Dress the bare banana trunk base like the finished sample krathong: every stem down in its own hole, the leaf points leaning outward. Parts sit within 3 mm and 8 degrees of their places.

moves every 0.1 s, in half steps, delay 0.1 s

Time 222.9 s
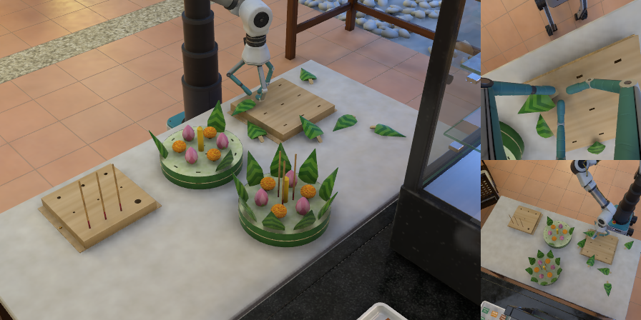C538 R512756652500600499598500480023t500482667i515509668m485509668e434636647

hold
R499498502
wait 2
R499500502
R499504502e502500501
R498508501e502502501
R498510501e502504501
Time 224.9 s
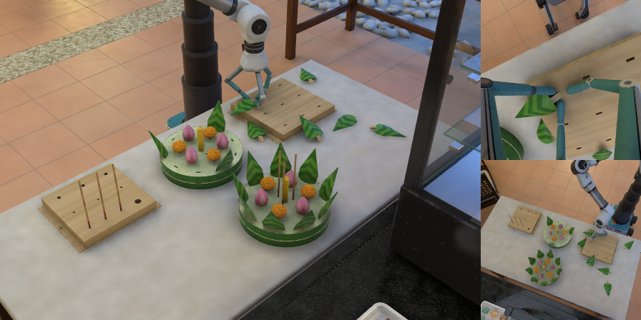C538 R511761650500600500598500480022t500483667i515509667m485509668e434638647

hold
Rt500499501
hold
hold
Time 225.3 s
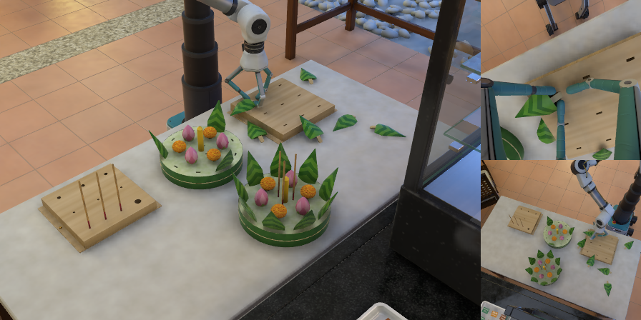C538 R511760650500600500598500480022t500483667i515509668m485509668e434638647

Rt500501501i498499500m502499500
Rt500504501i496498500m504497500
Rt500505500i496498500m504497500
Rt500505500i496497500m504497500
Rt500501500i496497500m501500500
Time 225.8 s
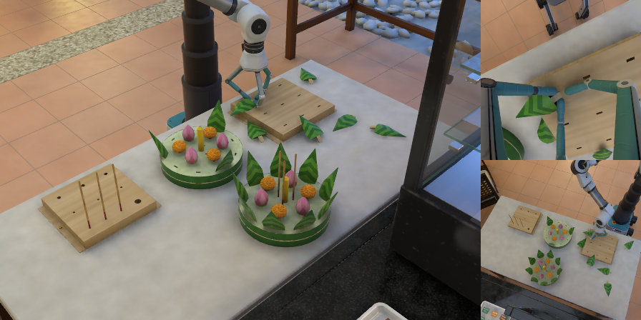C538 R511760650500600500598500480013t500487667i512507668m488507668e434637647

Rt500499500i496498500
Ri495498500
Ri495498500
R501500504i496497500
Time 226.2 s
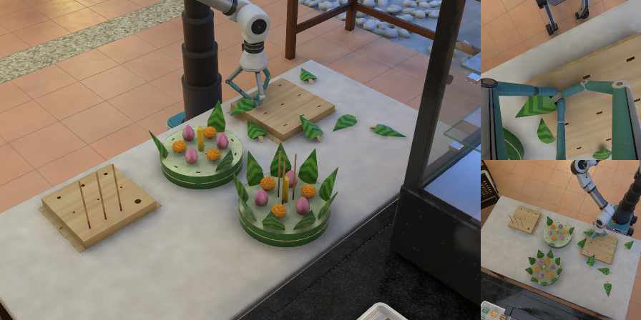C538 R511760650500600500598500480009t500487667i506504668m489507668e434638647

Rt500501500i499499499m502498499
Rt500503498i498499497m505497497
Ri499499498
Rt500503499i498499499
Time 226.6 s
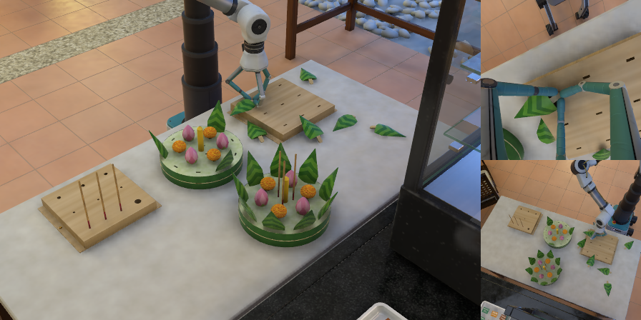C538 R511761650500600500598500480006t500487666i504502667m490506667e434638647

Rm503497499
R499500502
hold
hold
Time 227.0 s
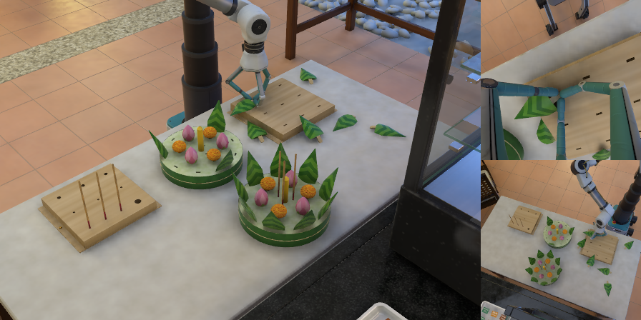C538 R511761650500600500598500480006t500488666i504502667m490506667e434638647

R499476502500504500500
R500456500500512500500
R501442496500538500500
R500448494500562500500t500503499i497498498m503498498e482482499
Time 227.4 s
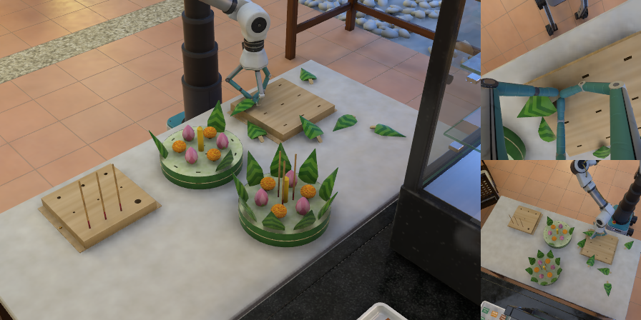C538 R511757650500600500597500476004t500488666i504502667m491505667e432635647

R497460491502584501500e482488499
R498470487500594500500e484492499
R497480489500600500500e485502500
R499486489500602500500e487504500
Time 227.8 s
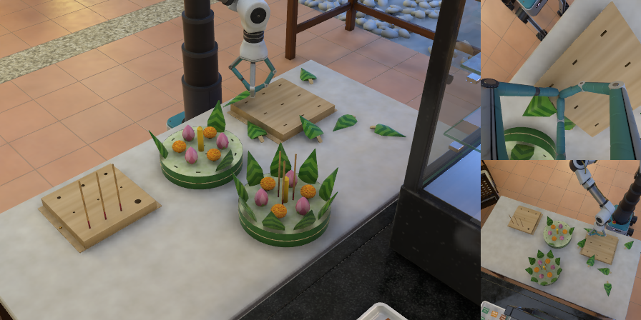C538 R510750648500600500574500433004t500489667i503502666m491505667e429634647

R499492491500602500500e494508500
R499496489500602500500e494506500
R497502489500602500500e494510500
R497506489500598500500e494512500
